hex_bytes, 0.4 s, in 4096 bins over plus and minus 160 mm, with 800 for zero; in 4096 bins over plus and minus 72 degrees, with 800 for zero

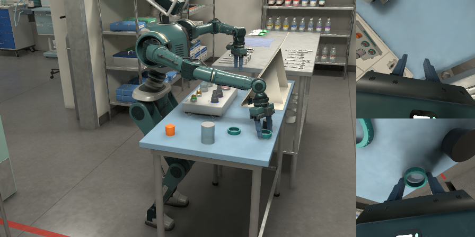R 361 705 1513, 15 97 -18, 79 0 62, 57. L 351 613 2268, 0 100 -1, -39 1 92, 43. Base. Camera 728, -1 38 92, 100 3 0

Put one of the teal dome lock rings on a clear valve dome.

9DE9A250C7C87FE71D8738008008008008008009B9800800800
